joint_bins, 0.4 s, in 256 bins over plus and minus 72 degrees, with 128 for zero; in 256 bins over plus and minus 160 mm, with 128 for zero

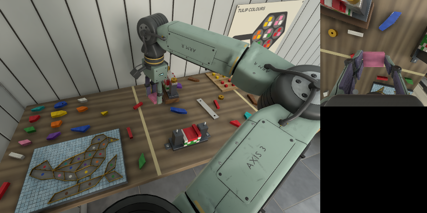R joints 75 111 -79 106 -67 94 -71, 661 -139 105, 1 0 -100, -96 -27 -1, 49. Torso joints 614. Base. Camera 233 -25 486, 67 -21 -71, -30 -95 0

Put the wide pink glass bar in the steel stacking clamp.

157 128 142 147 135 131 134 92 128 128 128 128
